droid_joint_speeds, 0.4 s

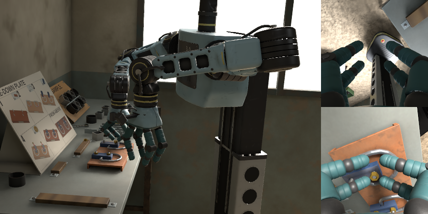R joints 55 60 -85 134 60 -84 -63, 308 -173 36, 0 1 -100, -74 68 1, 12, tips 19 -14 109, 19 14 109, -19 15 109, -19 -14 109. L joints 3 105 -9 132 98 -76 158, 340 336 171, 0 1 -100, 47 -88 -1, 33, tips 19 25 131, 19 -25 131, -19 -25 131, -19 25 131. Torso joints 754. Base. Camera 591 1291 546, -28 -93 -24, -96 28 4

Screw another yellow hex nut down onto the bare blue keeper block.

[0.15, -0.01, -0.10, -0.10, 0.08, 0.08, -1.78, 0.89, 0.000, 0.000, 0.000, 0.000, 0.000, 0.000, 0.000, 0.000, 0.000, 0.000, 0.000, 0.000, 0.00, 0.00, 0.00, 0.00, 0.00, 0.00, 0.00, 0.70, 0.000, 0.000, 0.000, 0.000, 0.000, 0.000, 0.000, 0.000, 0.000, 0.000, 0.000, 0.000, 0.000, 0.000, 0.000, 0.000]
